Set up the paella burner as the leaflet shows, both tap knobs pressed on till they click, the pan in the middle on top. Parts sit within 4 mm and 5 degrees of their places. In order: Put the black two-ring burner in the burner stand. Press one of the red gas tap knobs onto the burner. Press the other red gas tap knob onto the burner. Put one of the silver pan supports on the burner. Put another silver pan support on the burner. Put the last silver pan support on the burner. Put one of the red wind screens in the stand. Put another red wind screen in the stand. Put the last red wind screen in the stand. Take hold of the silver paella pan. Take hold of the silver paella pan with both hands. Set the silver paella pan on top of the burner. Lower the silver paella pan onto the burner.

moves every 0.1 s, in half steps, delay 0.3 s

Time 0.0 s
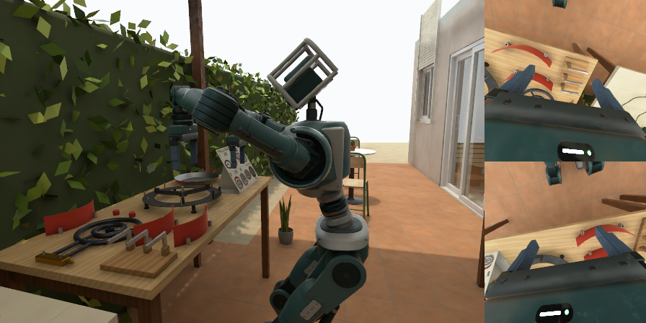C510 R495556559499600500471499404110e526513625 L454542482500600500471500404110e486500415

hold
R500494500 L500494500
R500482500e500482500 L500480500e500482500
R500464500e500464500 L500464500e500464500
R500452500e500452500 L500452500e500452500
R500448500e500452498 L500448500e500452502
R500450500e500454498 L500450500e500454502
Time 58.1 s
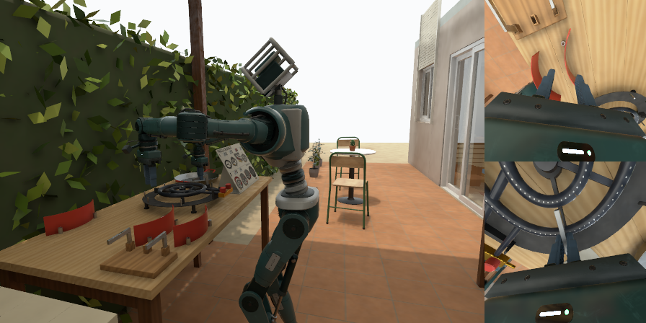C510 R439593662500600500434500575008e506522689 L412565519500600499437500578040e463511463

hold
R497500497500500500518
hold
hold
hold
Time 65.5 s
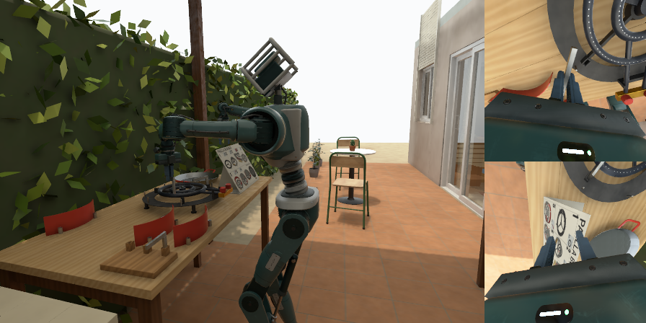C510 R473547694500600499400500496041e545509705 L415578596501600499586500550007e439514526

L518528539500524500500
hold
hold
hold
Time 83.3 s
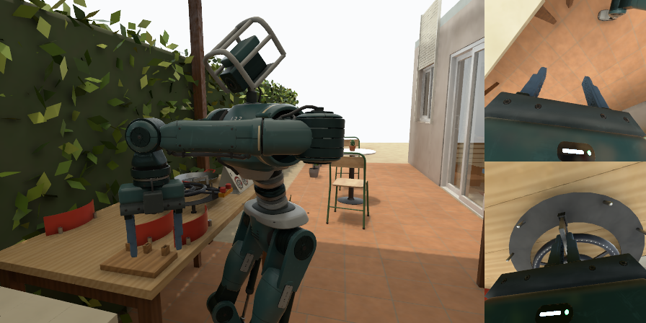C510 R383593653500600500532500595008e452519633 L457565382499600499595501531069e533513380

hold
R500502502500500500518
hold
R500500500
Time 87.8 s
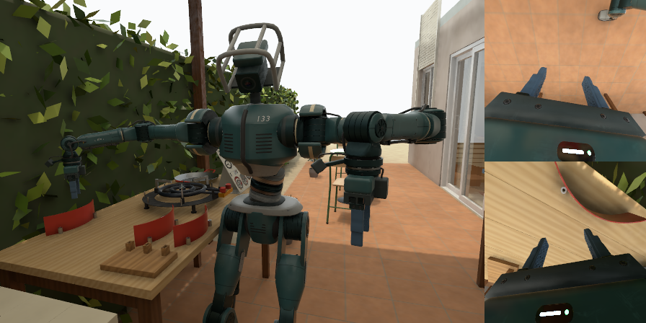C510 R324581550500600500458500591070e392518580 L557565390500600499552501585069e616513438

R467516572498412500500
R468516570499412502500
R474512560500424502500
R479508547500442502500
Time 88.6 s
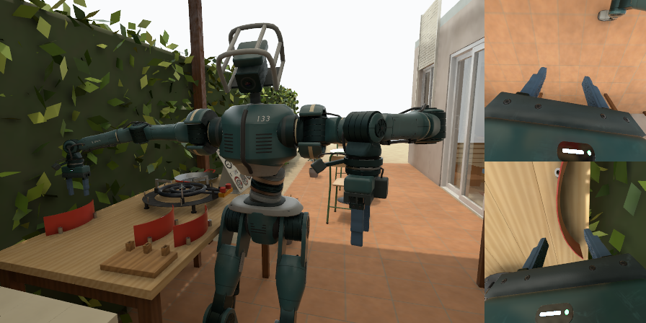C510 R314586572500600500402500518070e388519574 L557565391500600499552501585069e616513438

hold
hold
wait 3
R502502500
hold
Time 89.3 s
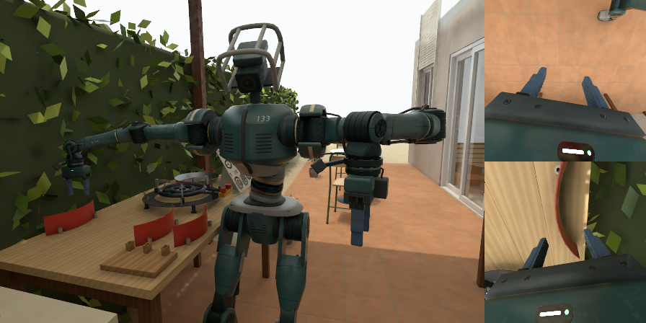C510 R314586573499600500401499517070e388519574 L557565391500600499552501585069e616513438

R500502500
hold
hold
R506516500500500498482
R513532501500498498461
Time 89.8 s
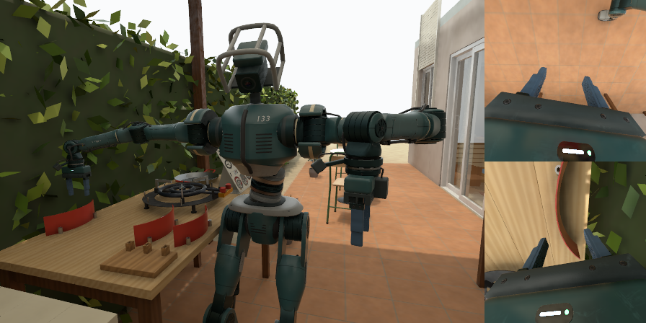C510 R314587573499600500401499517070e388519574 L557565391500600499552501585069e616513438

R516548500
R516554500500500500467e506508507
R512554499e501512496
R506548499
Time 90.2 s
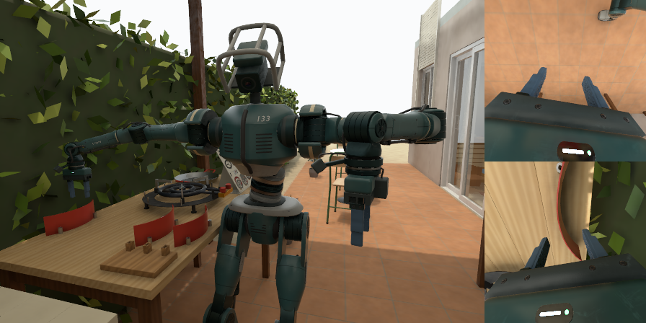C510 R316591573500600500401500516055e389519575 L557565391500600499552501585069e616513438

R501540498
R500530502
R500516500
hold
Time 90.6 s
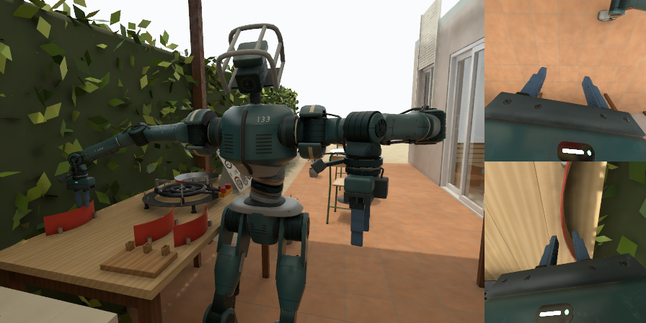C510 R318602572500600500401500516027e388521573 L557565391500600499552501585069e616513438

R500500500
hold
hold
hold
hold
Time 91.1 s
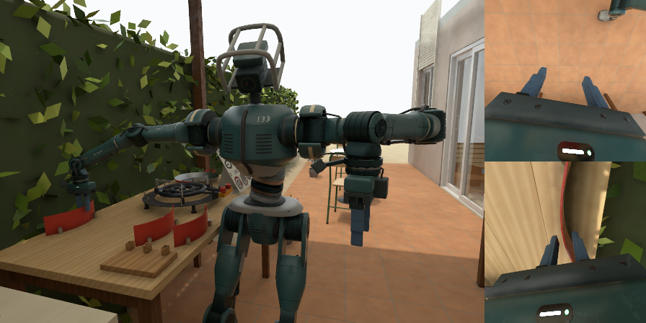C510 R318605572500600500401500516027e387522571 L557565391500600499552501585069e616513438

hold
hold
R500500500500500500474
hold
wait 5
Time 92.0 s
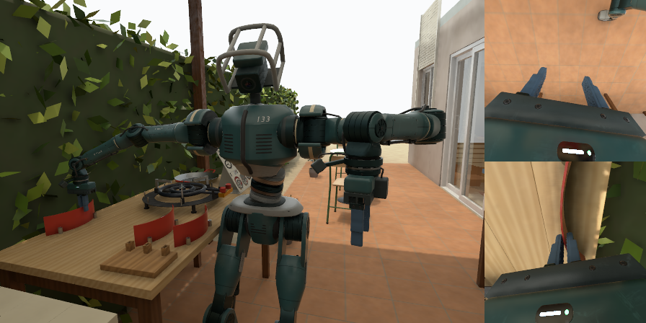C510 R318605573500600500401500516003e387521571 L557565391500600499552501585069e616513438

hold
R501480498500502498500
R504458491500510498500
R513446470500538500500
R521444445500564502500
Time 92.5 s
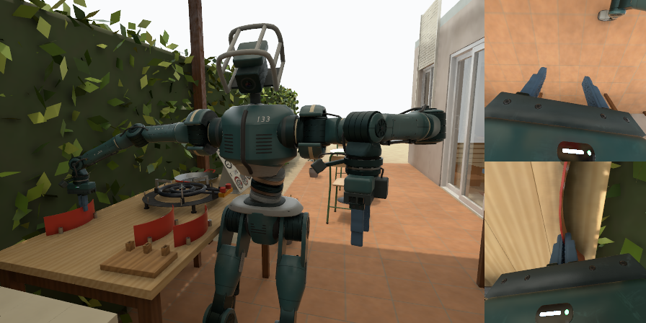C510 R318604572501600500401501517003e387521572 L557565391500600499552501585069e616513438

R526448430500580500500
R527454425500584500500
R524460422500586500500
R521462418500586500500
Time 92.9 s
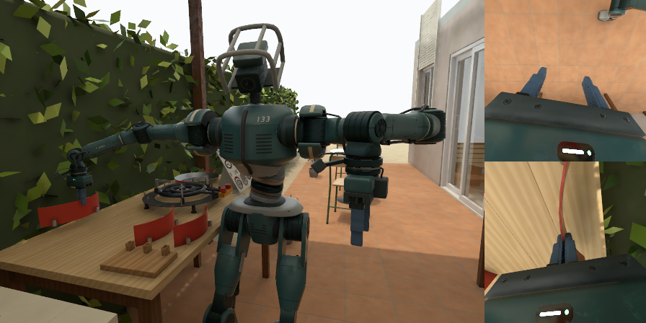C510 R322593562500600500416500554003e391519580 L557565391500600499552501585069e616513438

R520464415500586498500
R517464413500588498500
R514464414500588500500
R509464413500586500500
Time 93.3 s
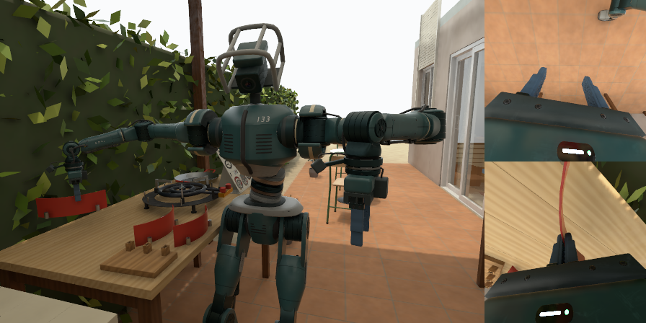C510 R326585545500600500463500593003e391517579 L557565391500600499552501585069e616513438

R507466412500588500500
R505466414500588500500
R502468417502586500500
R498468418502586500500
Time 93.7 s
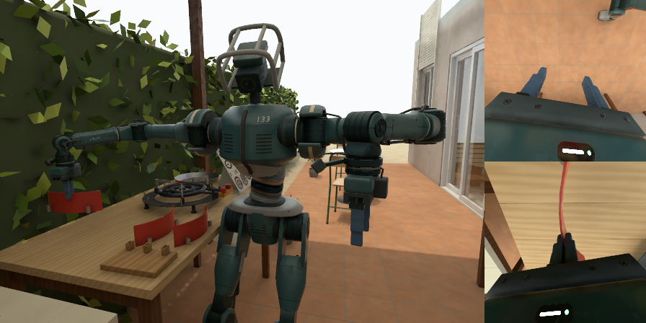C510 R328577527500600500526500597003e387518572 L557565391500600499552501585069e616513438

R496470417500588500500e478498435
R495472423500586502500e484492436 Le498492500
R494480435500574502500e486494444
R494490452500556500500e491500455
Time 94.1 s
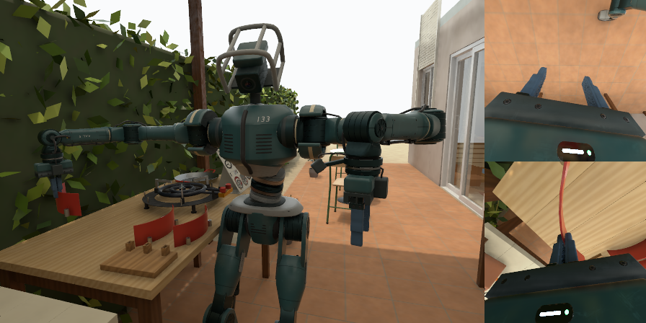C510 R328571510501600500578500562003e383519559 L557565390500600499552501585069e616513438

R498496474500532500500e494500475
Re496500493
hold
R500498502500500500500
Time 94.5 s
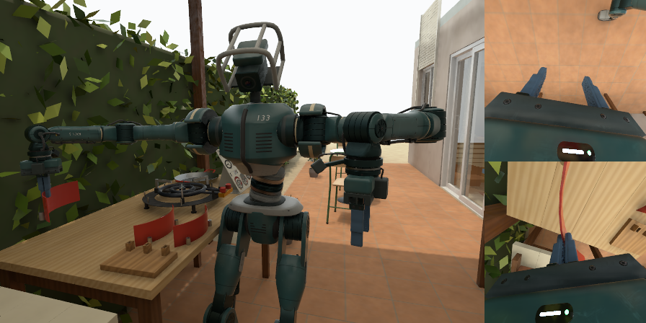C510 R327568499500600499597500525003e381518550 L557565390500600499552501585069e616513438

R500500500
B499500499
B494499494
B484498485
B471497474
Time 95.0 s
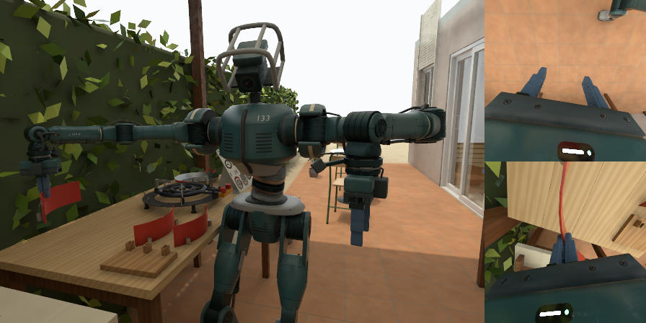C510 R327568499500600499597501524003e381518550 L557565391500600499552501585069e616513438

B460496464
B450496455
B442496448
B437495444
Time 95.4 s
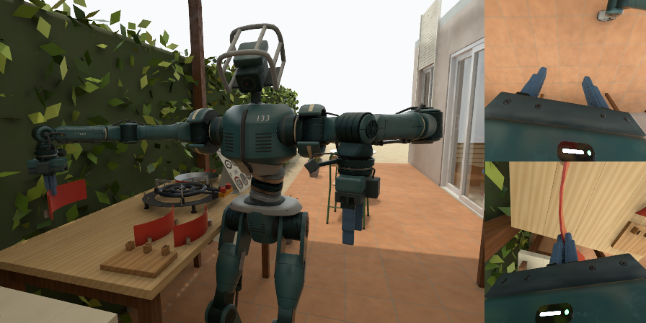C510 R328569517500600500598500519003e386518569 L552565396500600499557501582069e613513442

B434495441
B433495439
B435496441
B439496445
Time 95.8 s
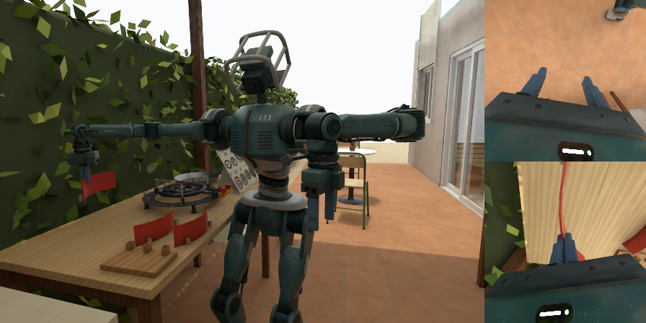C510 R337568569500600499600500504003e403518614 L540565416500600499569501573069e607513451

B445496450
B452496457
B463496466
B474497476
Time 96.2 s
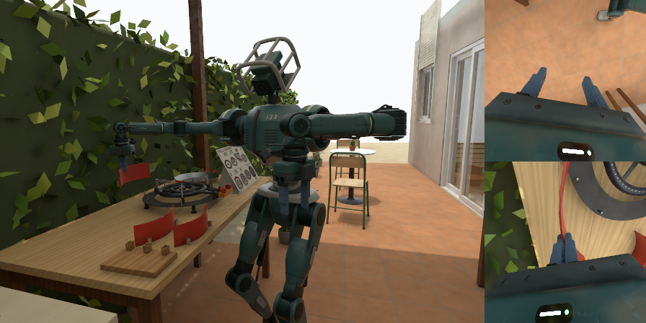C510 R356568624499600499599501487003e428518656 L530565439499600499580501560069e602513462

B486498487
hold
hold
hold
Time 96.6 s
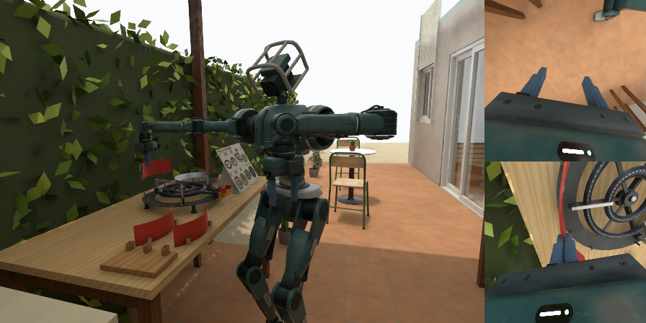C510 R370568653499600499597501478003e442518674 L526565452499600499585501552069e601513467

hold
hold
hold
hold
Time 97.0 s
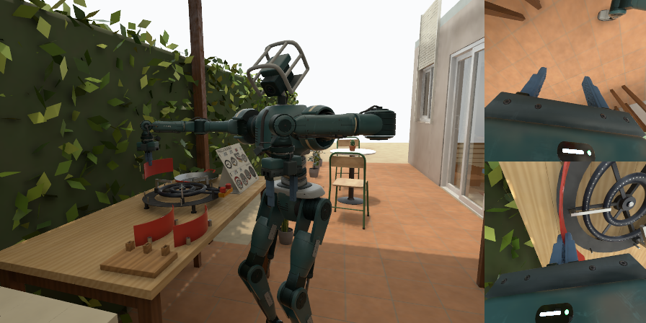C510 R370569652500600500597500478003e442518674 L526565451499600499585501552069e600513467

R499528496
R497556495500498500500
R496570493
R496564493500498500500
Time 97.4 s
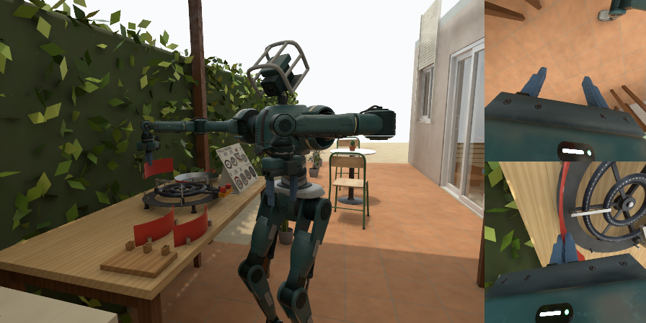C510 R370569653499600500597501478003e442519674 L526565452499600499585501552069e601513467

R499540496
hold
hold
hold
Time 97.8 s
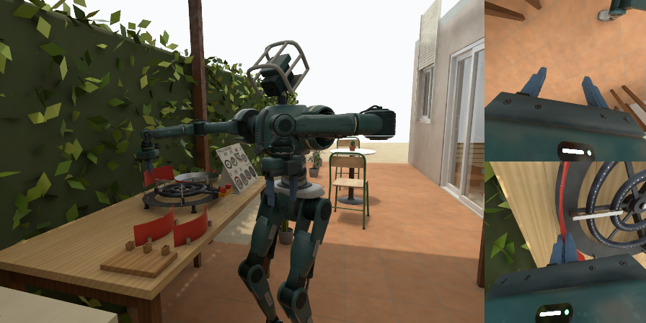C510 R369583651499600499598500479003e441521672 L526565452499600499585501552069e601513467

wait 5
R500498498
hold
hold
hold
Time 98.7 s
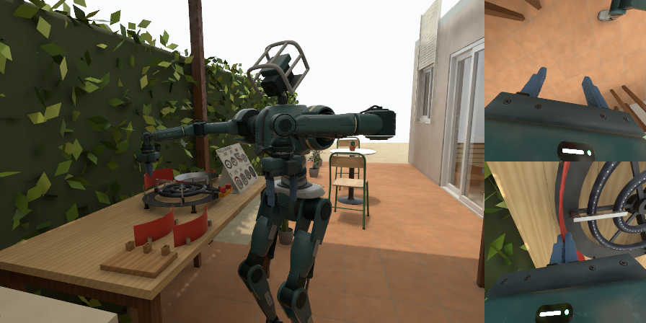C510 R369583651499600500598501479003e441521672 L526565452499600499585501552069e601513467

hold
R502504500
R502508500501498498500
R500510500
R500510498
R500512500
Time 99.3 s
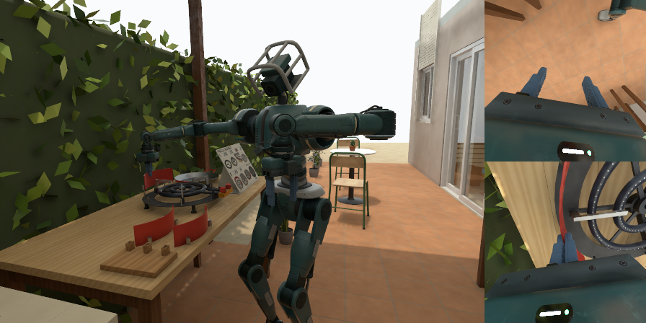C510 R369584651499600500598501479003e441522672 L526565452499600499585501552069e601513467

R502510500
R500510500
R500510500
R500510500
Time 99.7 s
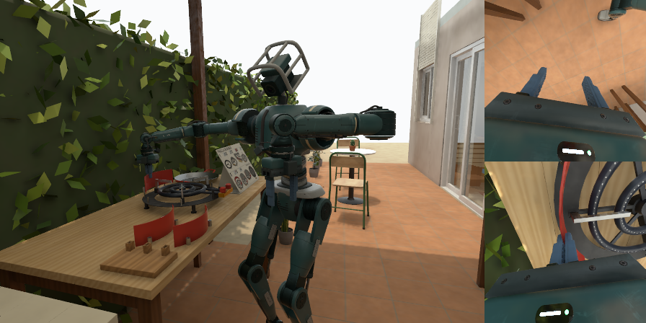C510 R369586651500600500598500480003e440522671 L526565452499600499585501552069e601513467

R502510500
R500510500
R500510500
R500510500
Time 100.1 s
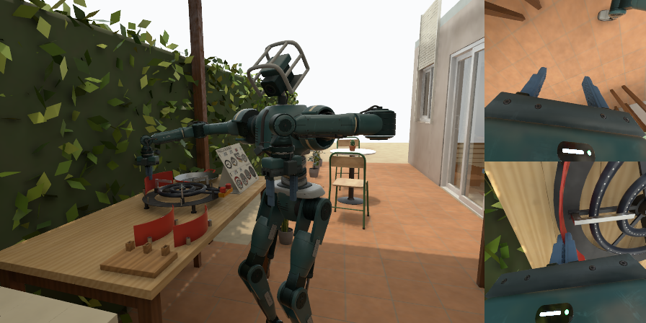C510 R369589651500600500598500480003e440523671 L526565452499600499585501552069e601513467

R502510500
R500510500
R500510500
R500510500
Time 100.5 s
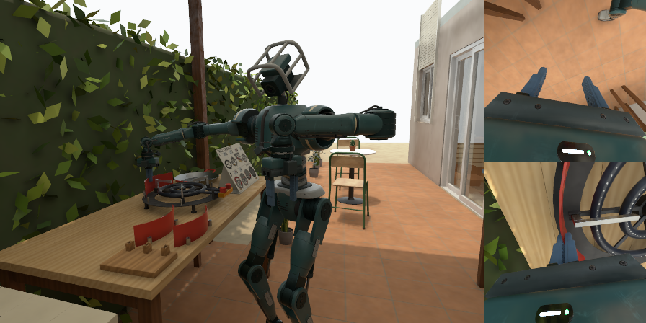C510 R369591651500600500598500480003e440524671 L526565452499600499585501552069e601513467

R500510500
R500510500
R500514500
R498500500
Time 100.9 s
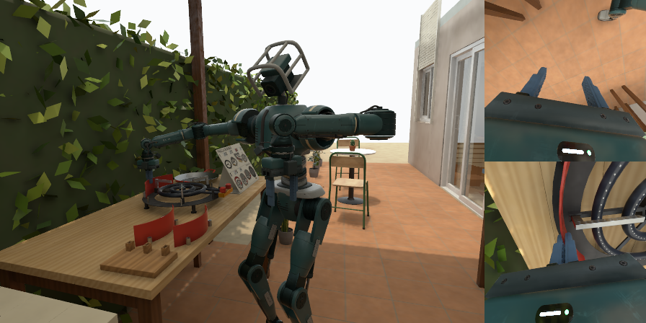C510 R369593651500600500598500480003e439524670 L526565452499600499585501552069e601513467

R500500500
hold
hold
hold
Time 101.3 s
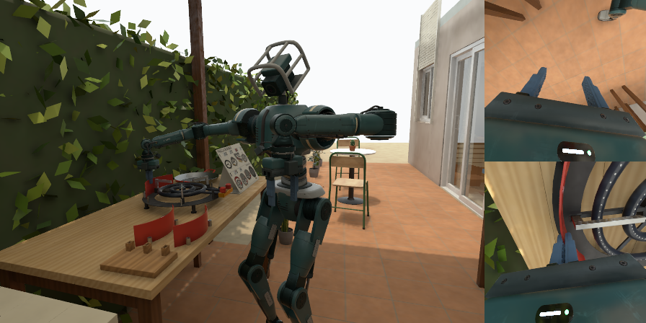C510 R369593651500600500598500480003e439524670 L526565452499600499585501552069e601513467

hold
R500502500500500500513
hold
hold
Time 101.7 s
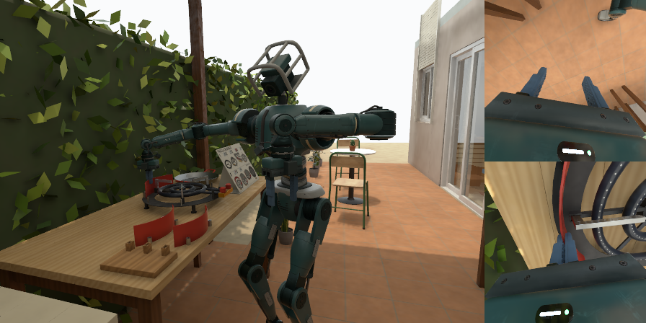C510 R369593651500600500598500480003e440524670 L526565452499600499585501552069e601513467

hold
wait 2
R500476500
R501450496500496500500
R511432477498480500500
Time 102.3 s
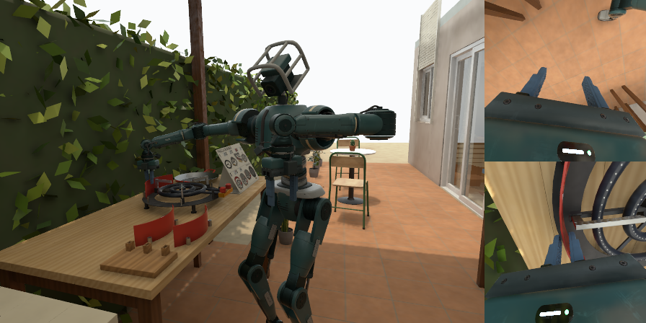C510 R369594651500600500598500480016e440524670 L526565452499600499585501552069e601513467

R525430451498458500507
R538448420500434500500
R547472400500418500511
R550492388500410500500
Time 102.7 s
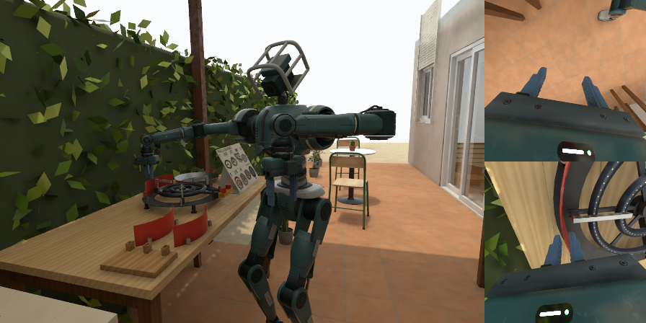C510 R371583648500600500599500490016e441521673 L526565452499600499585501552069e601513467

R554498385500406500510
R554504385500406500500
R554506387498406500510
R554510387498406499500e477500456
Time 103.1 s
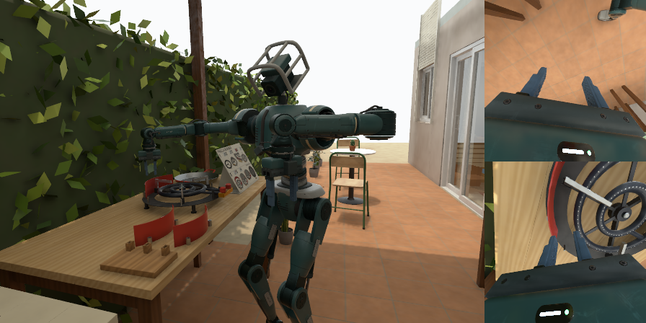C510 R380578626499600500588500548036e439521670 L526565452499600499585501552069e601513467

R554510385500406498510
R552510388500408500500
R554512387498408500510
R552512388498408500500
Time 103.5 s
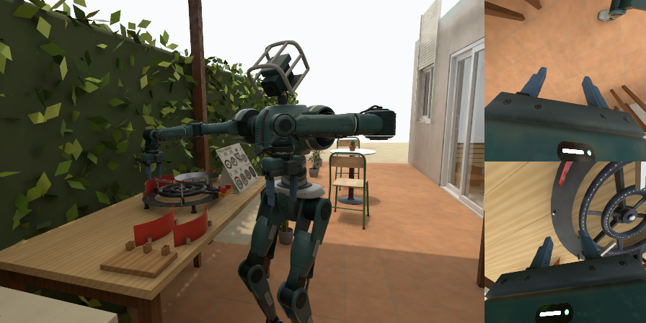C510 R391579602500600500537500593054e435522661 L526565452499600499585501552069e601513467

R552512386498408500500
R554512387500408500500
R554512387500408500500
R552512388498408500500
